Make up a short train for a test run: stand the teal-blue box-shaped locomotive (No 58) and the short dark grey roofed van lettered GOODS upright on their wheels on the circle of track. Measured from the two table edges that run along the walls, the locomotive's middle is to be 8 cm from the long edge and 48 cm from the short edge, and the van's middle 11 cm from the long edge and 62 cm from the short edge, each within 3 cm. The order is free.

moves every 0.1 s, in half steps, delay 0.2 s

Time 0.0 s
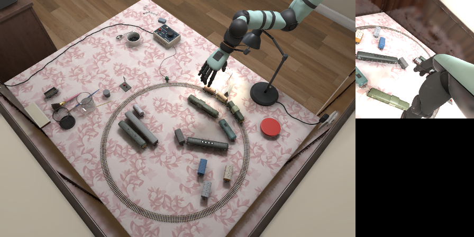C563 R549735425500600500429500430096t515488623i526605624m505606625r484606622l460602603e632700480

hold
R497490499499502503500t500503501i500497501m500496500r500496500l501497501
R494474501497504506500t500507501i499493501m500493500r501493500l501495503
R492456502495508512500t500510501i499490501m500490500r501490500l502493503
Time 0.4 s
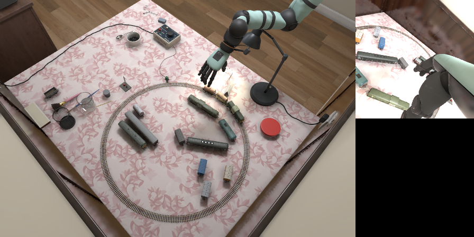C563 R548734425499600500428499430096t515488623i526605625m505606625r484605622l460601604e632700480

R490438503493514516500t500511500i499490500m500489500r501490500l501494503
R497426506489518518500t500510500i499490500m500489500r501490500l501495502
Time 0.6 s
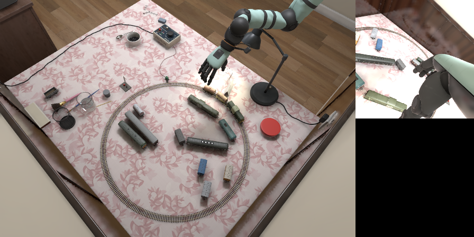C563 R547729425495600498426495433089t515495624i525598626m505599625r485599622l461597606e633701480

R505418513488522519500t500511500i499490500m500489500r501490500l501494502
R520428519486526512500t500506500i499491500m500494500r501490500l502492502
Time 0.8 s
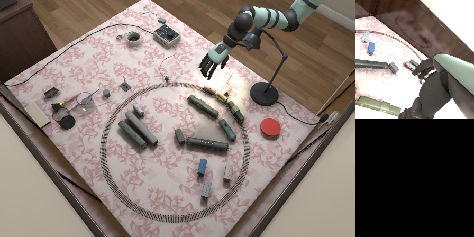C563 R546721425488599495422487438075t515502624i525592626m505592625r485592622l462594607e635702480

R532442523483528507500t500506500i500497500m500495500r500495500l502491501
R543460531483528503500t499500500i500501500m500499500r500496500l501494501
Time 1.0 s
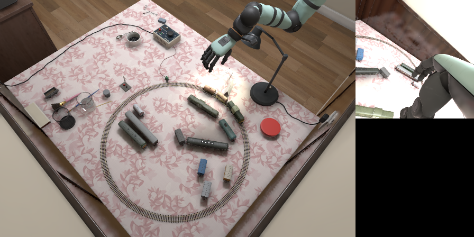C563 R548713427482598491418480447064t515507624i524585626m505586625r486586622l463589609e640703481

R554478534484528496500t500510500i500497500m500497500
R556488535483528491500t500501500i500499500
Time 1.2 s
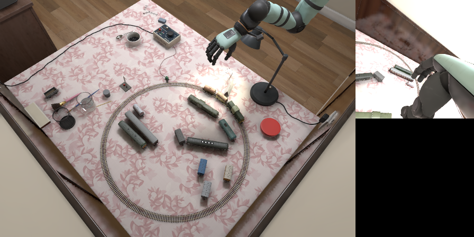C563 R552708430479597487413476458061t515509624i524585626m505585625r486584622l464583609e646706482

R556494535484526488500t501506500i500498500
R558498534484524488500t500498500i500499500m500499500e567510517
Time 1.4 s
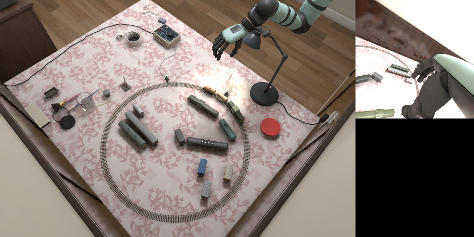C563 R559706434481597482408476469055t515513624i524583626m505584625r486582622l464583610e653707484

R555496531485522490500e567508517
R551492529486518492500
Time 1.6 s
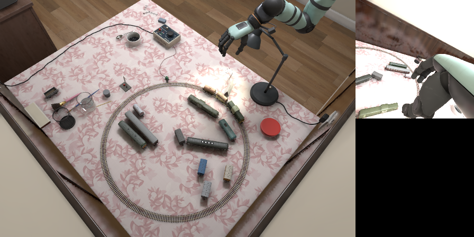C563 R565706437483596478405478480054t515513624i524583626m505583625r486582622l464583610e660708486

R540486526489514493500
R534484520490512494500
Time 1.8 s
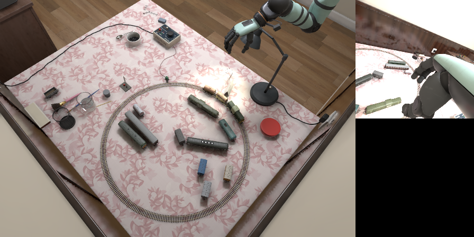C563 R571705440484595474403480488056t515512624i524582626m505583625r486582622l464583610e667709488

R527484515492510498500
R516488512495506499500
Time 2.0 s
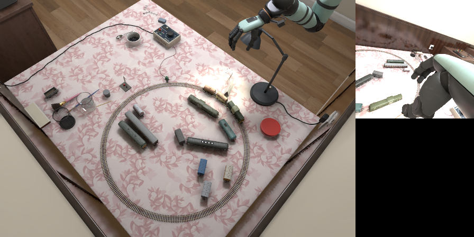C563 R575703442485594470402482493056t515512624i524582626m505583625r486582622l464583610e670709489

hold
hold
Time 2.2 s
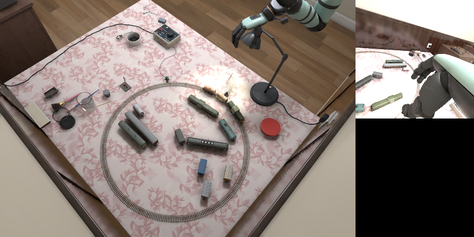C563 R577702444485594469402483496056t515512624i524582626m505583625r486582622l464583610e672709489

hold
hold
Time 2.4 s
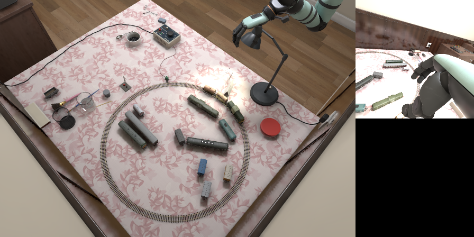C563 R577702444485594468402483496056t515512624i524582626m505583625r486582622l464583610e672709489

B499497503
B498490510
B497480521
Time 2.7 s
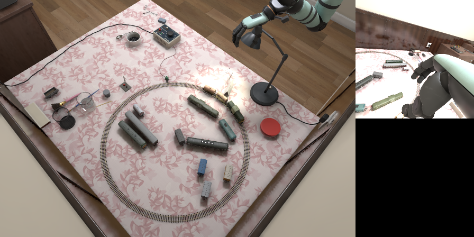C563 R577702443485594468402483496056t515512624i524582626m505583625r486582622l464583610e672709490

B496469531
B494459540
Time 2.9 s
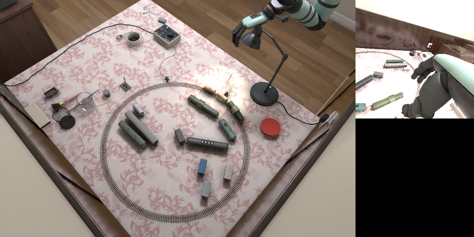C563 R576702444486594468402483493056t515512624i524582626m505583625r486582622l464583610e670709493

B493452548
B492446555
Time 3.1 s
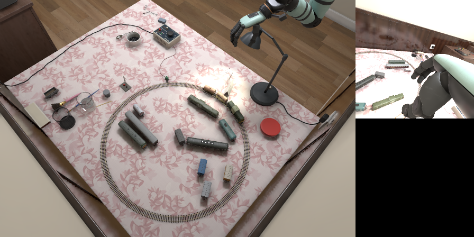C563 R574702446488594467402483487056t515512624i524582626m505583625r486582622l464583610e664709500

B492440560
B492436564
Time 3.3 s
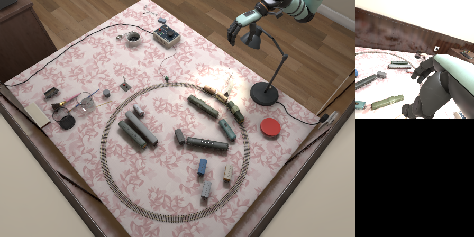C563 R571702447491594467404483479056t515512624i524582626m505583625r486582622l464583610e657709509

B492435566
B492435566
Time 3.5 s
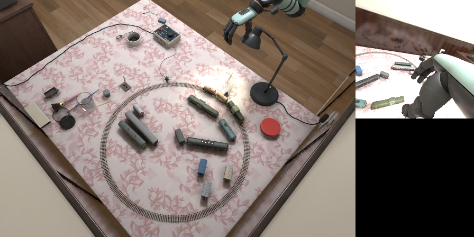C563 R567702450494594466406483470056t515512624i524582626m505583625r486582622l464583610e646709519

B492436565
B493438562
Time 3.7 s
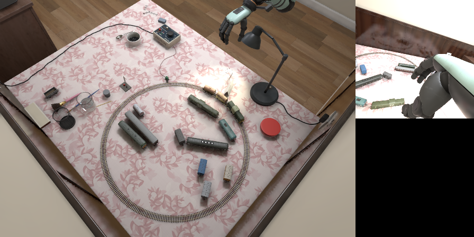C563 R563702451497594465410483460056t515512624i524582626m505583625r486582622l464583610e635709528

B493443558
B493450551
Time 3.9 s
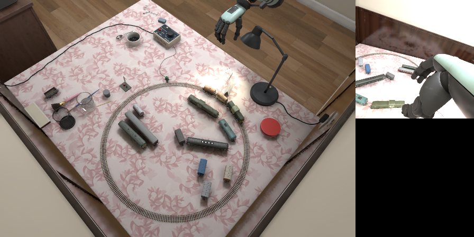C563 R559702452501594465414483452056t515512624i524582626m505583625r486582622l464583610e623709536

B494457544
B495465535
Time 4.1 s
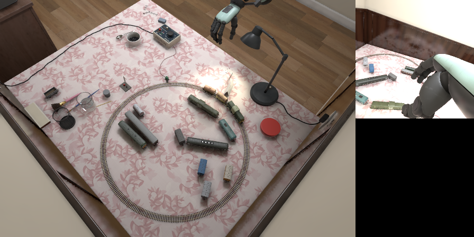C563 R555702452504594465418483445056t515512624i524582626m505583625r486582622l464583610e612709541

B496475526
B497485515
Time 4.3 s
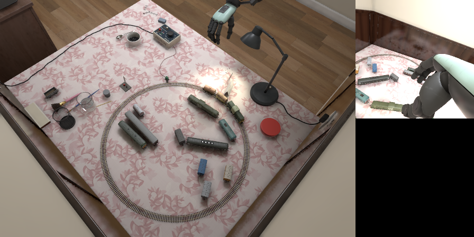C563 R553702452506594466422483440056t515512624i524582626m505583625r486582622l464583610e604709544

B500493507
B505493509
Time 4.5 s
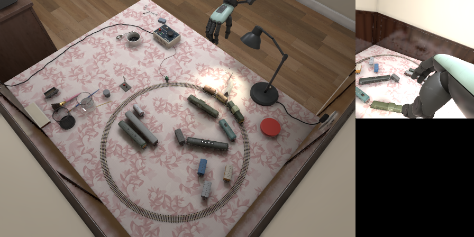C563 R552702452507594466423483438056t515512624i524582626m505583625r486582622l464583610e601709545

B511484521
B518471535
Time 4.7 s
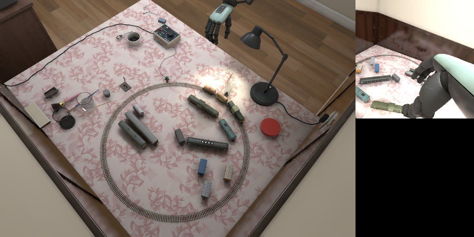C563 R552702451507594466424483437056t515512624i524582626m505583625r486582622l464583610e600709545

B525461546
B530454555
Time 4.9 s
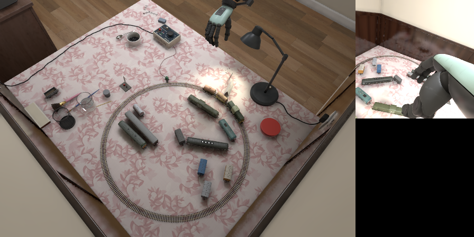C563 R550702446509594466427483434056t515512624i524582626m505583625r486582622l464583610e593709542

B533451560
B533450561
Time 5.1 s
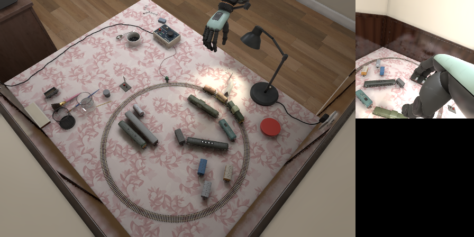C563 R548702437511594467433483428056t515512624i524582626m505583625r486582622l464583610e583709537

B532452559
B529457553
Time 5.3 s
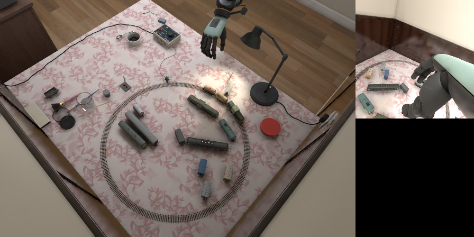C563 R546702427514594468440483422056t515512624i524582626m505583625r486582622l464583610e571709530

B524464544
B517474532
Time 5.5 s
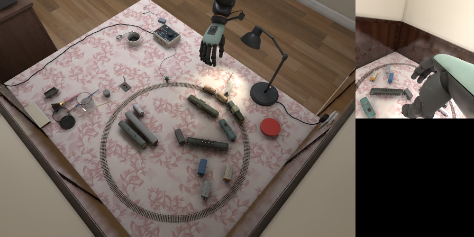C563 R545702418517594470447483417056t515512624i524582626m505583625r486582622l464583610e562709522

B510485519
hold
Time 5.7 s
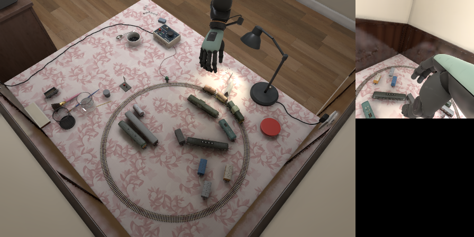C563 R545702412519594471452483414056t515512624i524582626m505583625r486582622l464583610e556709517

hold
hold
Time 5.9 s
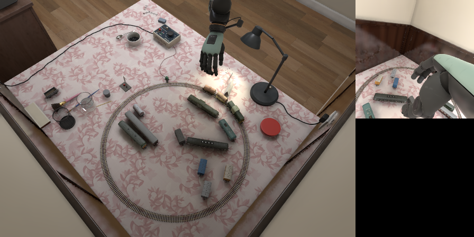C563 R545702411519594471453483414056t515512624i524582626m505583625r486582622l464583610e555709516

hold
hold
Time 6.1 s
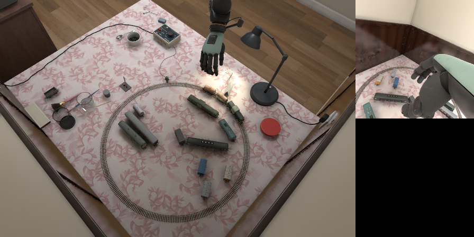C563 R545702411519594471453483414056t515512624i524582626m505583625r486582622l464583610e555709516

hold
R500504500
R500514500e500514500
R500524500e499526498
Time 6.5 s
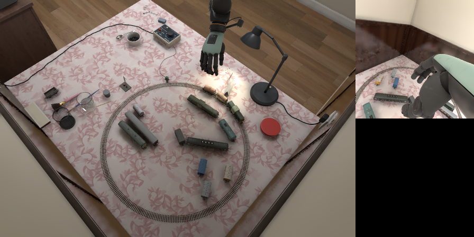C563 R545702411519594471453483414056t515512624i524582626m505583625r486582622l464583610e555709516

R500534500e499536498
R500542500e501540502
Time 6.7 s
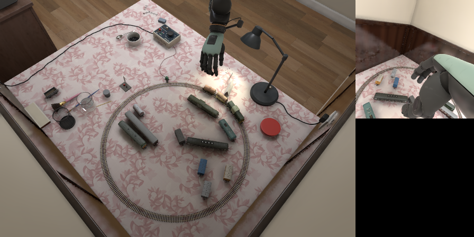C563 R545704411519594471453483414056t515512624i524582626m505583625r486582622l464583610e555712516

R500552500e501542506
R500548500e500540504
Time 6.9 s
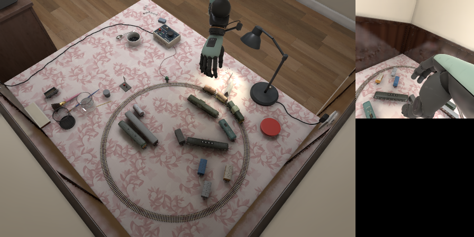C563 R545708411519594471453483414056t515512624i524582626m505583625r486582622l464583610e555716517

R500542500e501540502
R500540500e500540500
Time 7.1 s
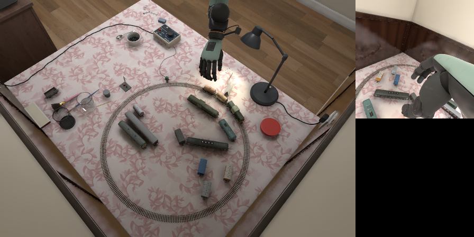C563 R545714411519594471453483414056t515512624i524582626m505583625r486582622l464583610e555721517

R500540500e500540500
R500538500e500540500
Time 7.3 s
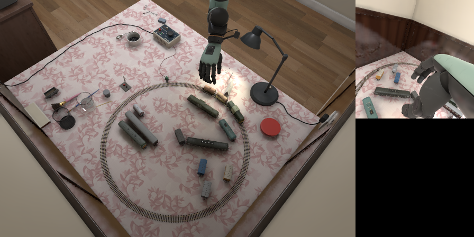C563 R545719411519594471453483414056t515512624i524582626m505583625r486582622l464583610e555725517

R500540500e500540500
R500542500e500540500
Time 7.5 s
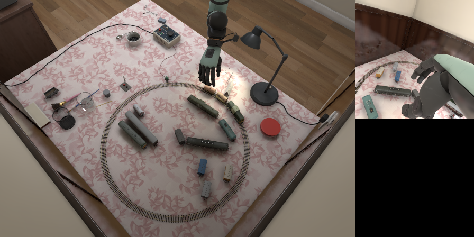C563 R545723411519594471453483414056t515512624i524582626m505583625r486582622l464583610e555730517

R500540500e500540500
R500540500e500540500
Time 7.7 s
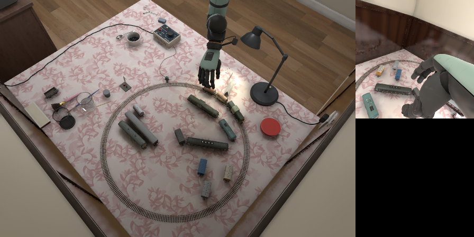C563 R545728411519594471453483414056t515512624i524582626m505583625r486582622l464583610e555734517

R500540500e500540500
R500540500e500540500
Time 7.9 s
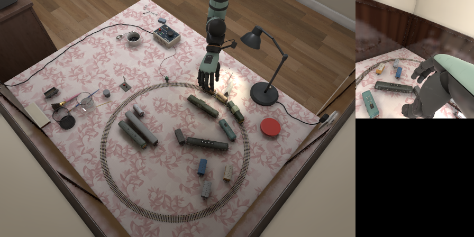C563 R545732411519594471453483414056t515512624i524582626m505583625r486582622l464583610e555739517

R500538500e500540500
R500538500e499540498
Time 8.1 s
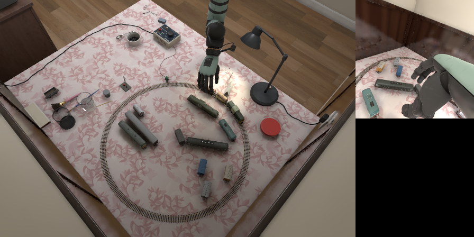C563 R545737411519594471453483414056t515512624i524582626m505583625r486582622l464583610e555743517

R500540500e500540500
R500538500e499540498
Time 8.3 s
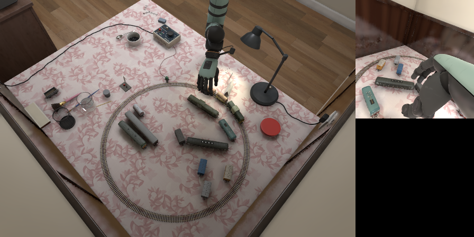C563 R545741411519594471453483414056t515512624i524582626m505583625r486582622l464583610e555748517

R500538500e500540500
R500536500e499540498
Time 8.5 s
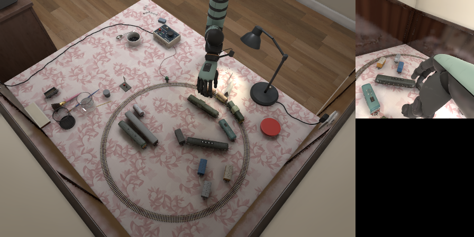C563 R545745411519594471453483414056t515512624i524582626m505583625r486582622l464583610e555752517

R500530500e498540492
R500518500e498530492
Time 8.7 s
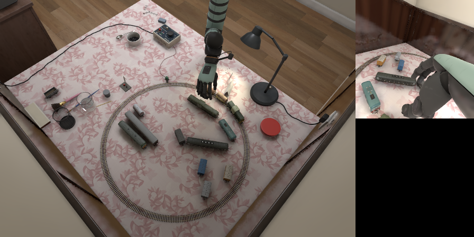C563 R545750411519594471453483414056t515512624i524582626m505583625r486582622l464583610e555756517

hold
hold
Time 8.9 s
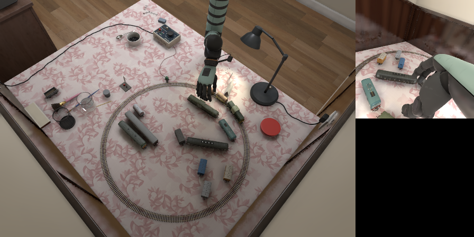C563 R545753411519594471452483414056t515512624i524582626m505583625r486582622l464583610e555760516

hold
hold
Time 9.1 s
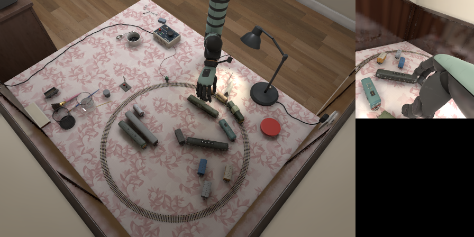C563 R545753411519594471453483414056t515512624i524582626m505583625r486582622l464583610e555760516

hold
R507502489497502495500
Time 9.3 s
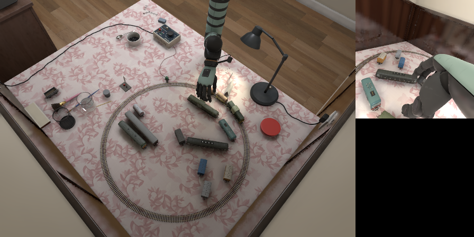C563 R545753411519594471453483414056t515512624i524582626m505583625r486582622l464583610e555760516

R513504474494502490500
R521506460492504486500
